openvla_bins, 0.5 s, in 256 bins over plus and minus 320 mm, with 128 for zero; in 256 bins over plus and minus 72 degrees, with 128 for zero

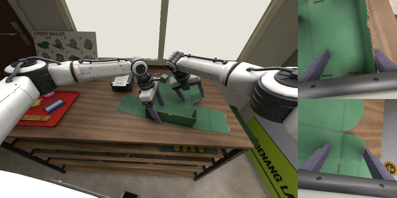R 239 -14 605, 53 51 68, 84 -20 -50, 90. L 57 64 562, 37 71 60, -24 69 -68, 100. Base. Camera 459, 0 -71 -71

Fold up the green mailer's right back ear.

129 126 125 128 128 128 209 128 128 128 128 128 128 200 128 128 128
